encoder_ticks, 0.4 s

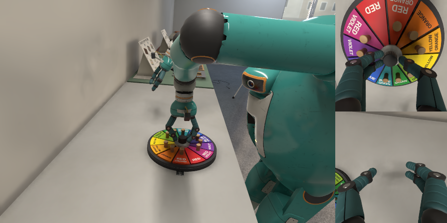R joints 66 77 -61 113 -112 63 -44, 515 -280 150, 47 9 -88, 19 -98 0, 63, tips 0 -41 145, 12 40 146, -12 40 146. L joints 100 32 -101 103 -87 62 97, 365 8 53, -4 -1 -100, 99 14 -4, 31, tips 0 25 145, 12 -24 147, -12 -24 147. Torso joints 486. Base. Camera 377 701 460, 6 -91 -41, -99 -9 5
2795,2927,1355,3339,770,2764,1546,63,0,-41,145,12,40,146,-12,40,146,3180,2414,901,3223,1057,2753,3149,31,0,25,145,12,-24,147,-12,-24,147,486,0,0,2048

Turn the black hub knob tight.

2795,2927,1354,3339,770,2763,1546,63,0,-41,145,12,40,146,-12,40,146,3180,2413,901,3223,1057,2753,3147,23,0,18,144,12,-17,146,-12,-17,145,486,0,0,2048
